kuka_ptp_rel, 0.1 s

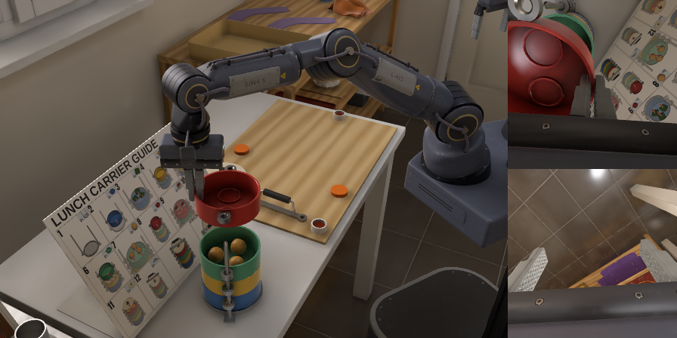R joints -12 9 -20 102 -18 67 0, 403 -305 279, 0 0 -100, 0 100 0, 110. L joints 72 40 -42 31 29 93 -125, 111 798 270, 0 0 -100, 52 86 0, 4. Torso joints 505. Base. Camera -680 1099 918, 72 -39 -58, -48 -88 -1

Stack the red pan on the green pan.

R: PTP_REL {A1 0.01, A2 0.03, A3 0.00, A4 0.03, A5 0.00, A6 -0.06, A7 0.01}
L: PTP_REL {A1 -0.70, A2 0.43, A3 -0.86, A4 2.08, A5 0.82, A6 -1.87, A7 -0.73}
L: GRIP(0.5)
